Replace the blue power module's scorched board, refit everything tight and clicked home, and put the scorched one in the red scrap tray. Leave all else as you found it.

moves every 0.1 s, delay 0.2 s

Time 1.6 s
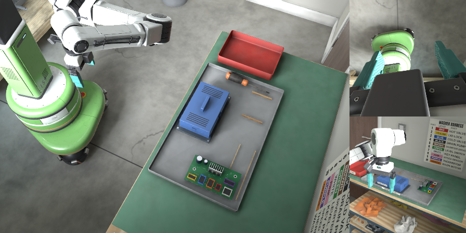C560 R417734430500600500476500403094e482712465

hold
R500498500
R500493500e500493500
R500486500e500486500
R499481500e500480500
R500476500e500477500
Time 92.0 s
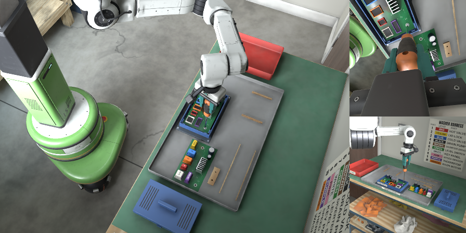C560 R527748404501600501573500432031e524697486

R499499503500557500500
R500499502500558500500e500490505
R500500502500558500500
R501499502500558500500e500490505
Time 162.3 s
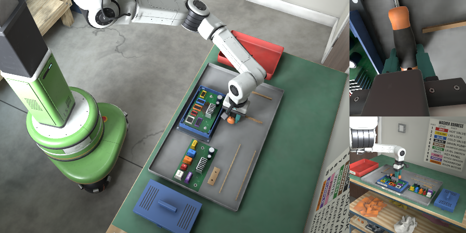C560 R557794419500600501590500456031e516718488

hold
hold
hold
R501496501
R501481500e504489504
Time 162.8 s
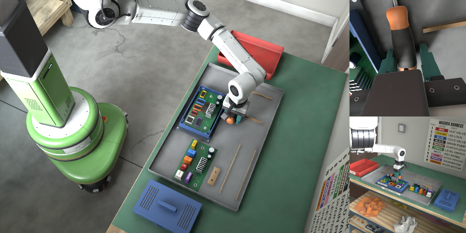C560 R557795419500600500590500456043e516718488

R500465500e506481507
R498461502e505480509
R495467506500500500474
R487478515
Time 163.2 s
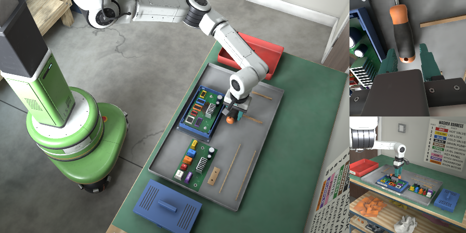C560 R557785419500600500590500456043e517714490

R478489525
R471496534e479500538
R467499539e474499542
R466501539e472500540
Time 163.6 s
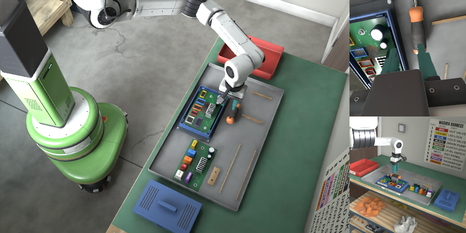C560 R550777427500600500590500456030e514710498

R469505535e472502534
R480513523
R491518511
R497514503
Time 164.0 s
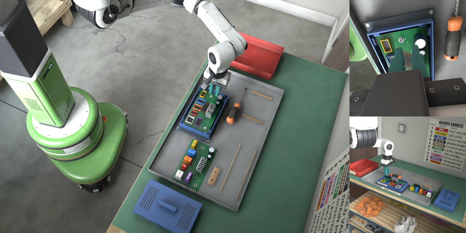C560 R537778442500600500590499456017e503710515

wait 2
R500500500
hold
R500502500
R500506500
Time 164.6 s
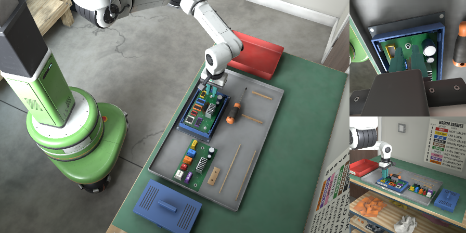C560 R536783443500600500590500456017e500713517

R500510501
R500513501
R500511500
R500506500
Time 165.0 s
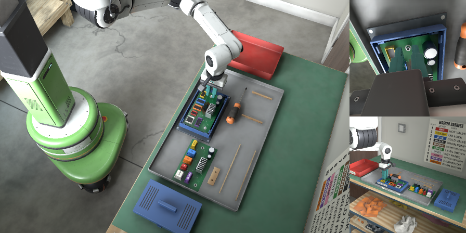C560 R536786443500600500590500456017e499714517

hold
hold
R500500500500500500484
hold
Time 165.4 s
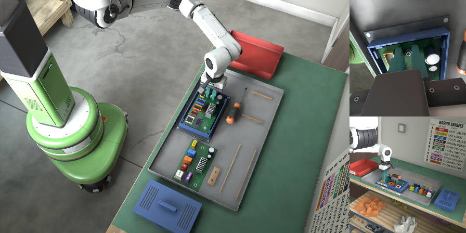C560 R536789444500600500590500456017e499716516

hold
hold
hold
hold
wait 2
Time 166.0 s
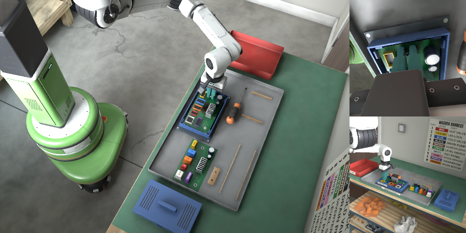C560 R536789444500600500590500456008e499716516

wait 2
R499481499e504488503
R499464499e507480504
R500464495
R500477488
R500488471
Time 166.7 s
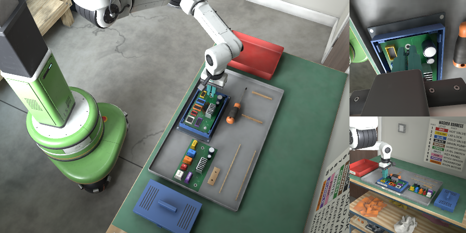C560 R536781443500600500590500456008e500712517

R500495455e526503466
R500499446e530503457
R500499444e528503454
R500499444e524504452
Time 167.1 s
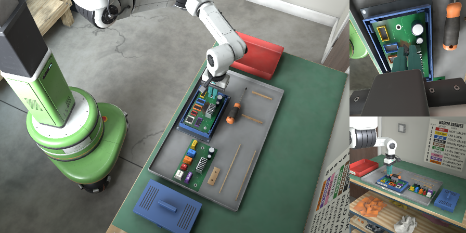C560 R536775432499600500590501455008e507710509

R500500444e521503451
R500500444e518502450
R500500444e515502449
R500499445e512501448
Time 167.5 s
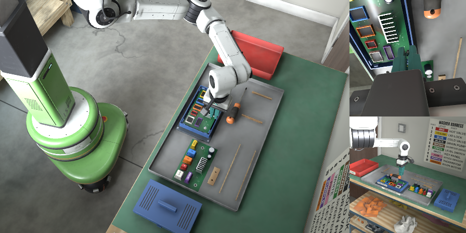C560 R536775409499600500590501456008e518712489

R500500445e509500447
R500499444e507496445
R500500445
R500501450
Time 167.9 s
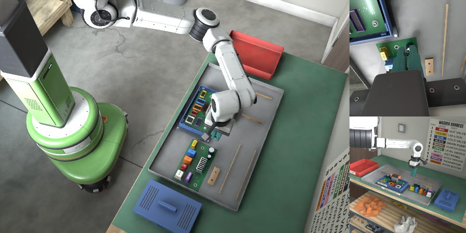C560 R536775385499600500590501456008e524712466

R499505457
R500514471
R501524485e494509484
R501530496e495511493
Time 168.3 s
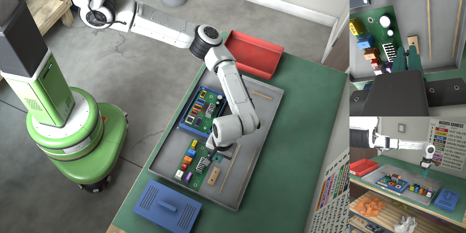C560 R536776364499600500590501456008e524711445

R500530499e494512497
R500519501
R500506501
hold
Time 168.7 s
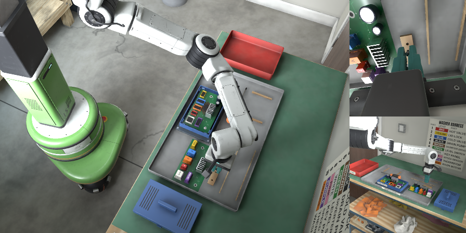C560 R536787360500600500590500456008e521715440

hold
R500501501
R499502502
R499506502
R500509501
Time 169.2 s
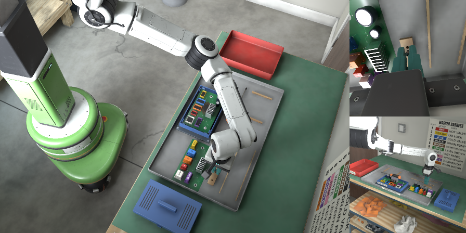C560 R536789360500600500590500456008e521716440

R500507500
hold
hold
R499502500
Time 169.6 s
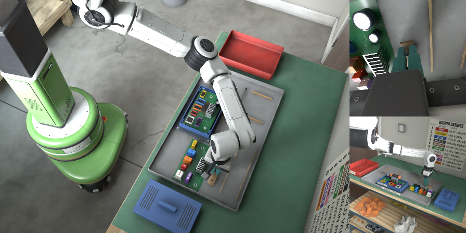C560 R536792361500600500590500456008e520718440

R499503500500500500515
R500502501500500500508
hold
R500500500
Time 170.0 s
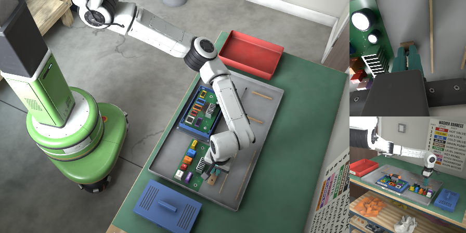C560 R536793360500600500590500456008e520718440

R499497500
R499484500
R500470502
R499471508e508486512
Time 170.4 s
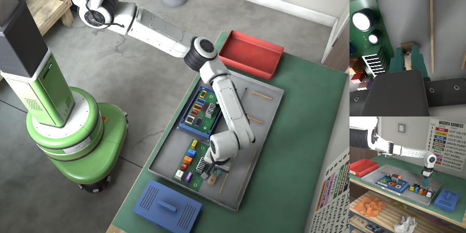C560 R536792361500600500590500456016e520718440

R497481517
R494490531
R492494543
R491497549e500502549
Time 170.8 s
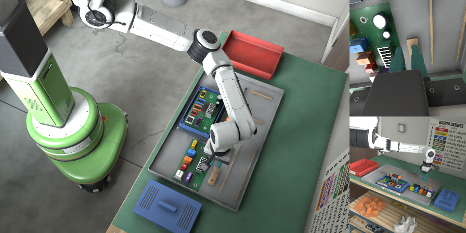C560 R535782366500600500590500456016e523714446

R491497549e498500549
R491497549e495500548
R491497549e491501548
R491499547e489501545
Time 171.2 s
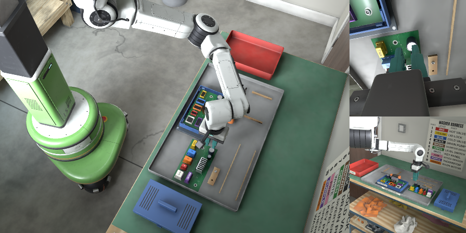C560 R531780386500600499590499456016e523715465

R492502541e488501539
R495506526
R498510511
R500508502
